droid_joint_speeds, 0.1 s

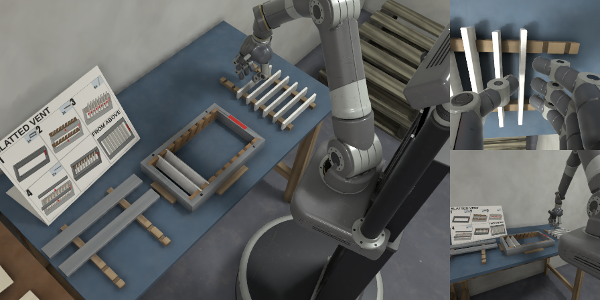R joints 36 31 -2 106 -6 44 -39, 504 -331 91, 9 -2 -100, 96 -26 10, 16, tips 0 -21 176, 30 19 178, 0 19 178, -30 18 178. Torso joints 730. Camera 76 880 1392, 22 -54 -81, -89 -46 6

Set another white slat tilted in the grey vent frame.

[0.00, 0.03, 0.00, 0.01, 0.01, -0.05, 0.02, 0.89, 0.000, 0.000, 0.000, 0.000, 0.000, 0.000, 0.000, 0.000, 0.000, 0.000, 0.000, 0.000, 0.000]
